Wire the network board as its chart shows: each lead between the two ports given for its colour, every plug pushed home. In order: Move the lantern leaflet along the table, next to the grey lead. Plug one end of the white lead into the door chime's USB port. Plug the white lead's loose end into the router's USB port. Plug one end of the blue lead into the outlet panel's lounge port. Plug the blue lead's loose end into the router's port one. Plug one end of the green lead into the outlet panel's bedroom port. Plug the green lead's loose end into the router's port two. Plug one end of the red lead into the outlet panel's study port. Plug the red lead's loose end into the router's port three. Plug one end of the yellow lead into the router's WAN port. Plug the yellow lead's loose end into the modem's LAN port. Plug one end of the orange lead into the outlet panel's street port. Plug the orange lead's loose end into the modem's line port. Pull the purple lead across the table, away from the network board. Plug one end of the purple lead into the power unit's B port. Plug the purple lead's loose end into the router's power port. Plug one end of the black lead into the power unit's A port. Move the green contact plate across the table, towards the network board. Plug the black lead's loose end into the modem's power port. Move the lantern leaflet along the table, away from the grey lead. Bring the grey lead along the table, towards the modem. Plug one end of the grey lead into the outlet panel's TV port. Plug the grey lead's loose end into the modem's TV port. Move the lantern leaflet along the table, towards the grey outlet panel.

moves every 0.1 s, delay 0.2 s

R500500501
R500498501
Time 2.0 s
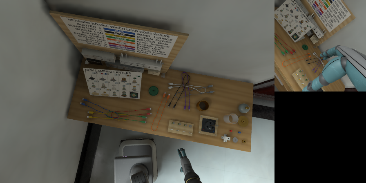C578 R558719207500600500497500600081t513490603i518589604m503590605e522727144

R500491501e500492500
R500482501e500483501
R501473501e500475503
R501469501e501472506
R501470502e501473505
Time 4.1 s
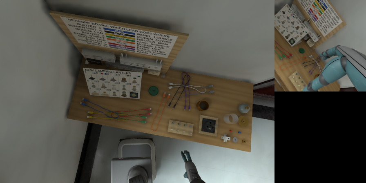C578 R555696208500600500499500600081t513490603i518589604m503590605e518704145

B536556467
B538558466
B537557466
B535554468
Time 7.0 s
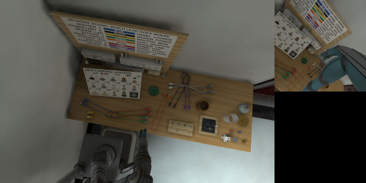C578 R507695233500600500518500598081t513490603i518589604m503590605e458704179

R473507589496501491500
R462520617495499490500
R452540637495497491500
R442563646496496494500
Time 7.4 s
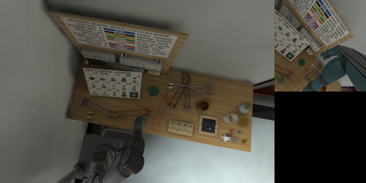C578 R502696252507600496520502598081t513490603i518589604m503590605e456702186

R435586644496495498500e486505571
R430603630497494503500e491512568
R431611608497494508500e498516562
R436606583498495512500e501518552
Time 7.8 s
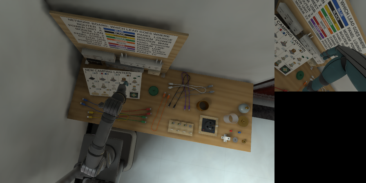C578 R483716299514599490515507599081t513490603i518589604m503590605e451701208

R445590558499496512500e502517540
R459565537500498510500e502513527
R476538519
R489516508501499503500
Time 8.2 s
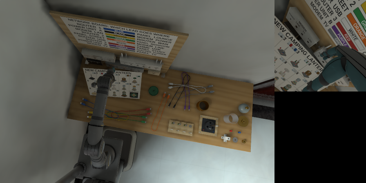C578 R462750326503599487509513599081t513490603i518589604m503590605e450707227

hold
hold
hold
hold
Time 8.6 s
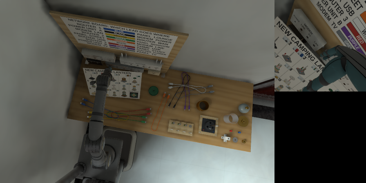C578 R458757329500599488507512599081t513490603i518589604m503590605e451709231

hold
R502499500
hold
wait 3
R504500517t500505501i500495501m500494500
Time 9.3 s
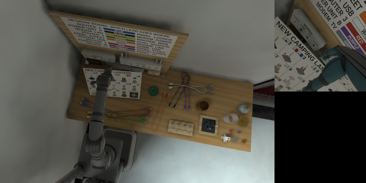C578 R458756329500599488507512599081t513490603i518589604m503590605e451709231

R507501533500501501500t500511501i500489501m500489500
R510507546t500511501i500488501m500488500
R509515545t500512500i500489500m500488500
R507525530t500511500i500489500m500488500
R503530514t500512500i500489500m500488500
